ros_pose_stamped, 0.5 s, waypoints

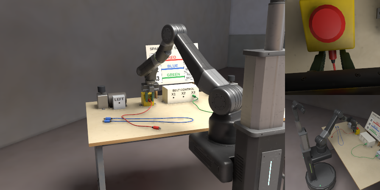R 716 161 51, 20 0 -98, -1 -100 0, 30. Base. Camera -822 598 509, 94 -24 -26, -25 -97 -3
pose: {position: {x: 0.7156, y: 0.1609, z: 0.0512}, orientation: {x: 0.995, y: -0.006, z: 0.101, w: 0.001}}
gripper: {position: 0.0304}
base: {forward: 0.0000, left: 0.0000, turn_left: 0.000}

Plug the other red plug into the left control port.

pose: {position: {x: 0.6579, y: 0.1616, z: 0.0949}, orientation: {x: 0.993, y: -0.063, z: 0.097, w: 0.011}}
gripper: {position: 0.0274}
base: {forward: 0.0001, left: 0.0000, turn_left: 0.000}
